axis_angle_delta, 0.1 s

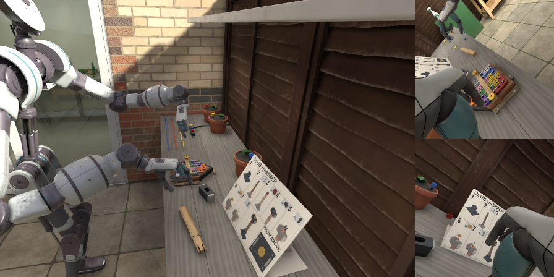R 634 -354 949, 44 -10 -89, 88 -14 45, 45, tips 22 13 152, 21 103 153, 9 55 93. L 719 206 949, 22 6 -97, 16 98 10, 46, tips 22 -12 152, 21 -103 153, 9 -55 93. Base. Camera 569 -1225 1571, 19 89 -42, 98 -20 2

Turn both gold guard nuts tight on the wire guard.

right position: -0.4 -1.4 0.1; rotation: -0.64 -0.68 0.36 0.9; gripper: 4.6; thumb: 0.0 0.0 0.0; index: 0.0 0.0 0.0; middle: 0.0 0.0 0.0
left position: 0.2 3.2 0.3; rotation: -0.15 -0.36 0.92 9.7; gripper: 4.6; thumb: 0.0 0.0 0.0; index: 0.0 0.0 0.0; middle: 0.0 0.0 -0.1
base: 0.0 0.0 0.0
